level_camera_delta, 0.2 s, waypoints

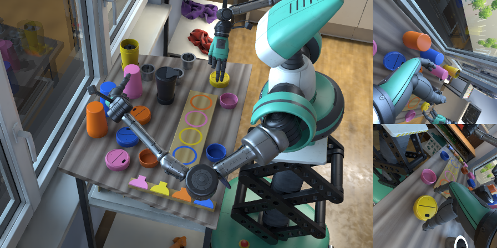R 205 1270 1517, 0 100 0, -13 0 -99, 96, tips 15 -11 123, 24 100 126, 7 105 125, -10 40 66, -22 39 60. L -165 1123 1242, 23 0 97, 49 -86 -12, 84, tips 15 3 124, 24 -97 125, 6 -97 125, -10 -40 66, -22 -39 60. Base. Camera 1333, 4 72 69, 100 -5 0

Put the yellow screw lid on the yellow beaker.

R501517500500500500500t500503501i500503499m500499500r500501499l500500500 L500500500500500500501t500500500i500500500m500500500r500500500l500500500
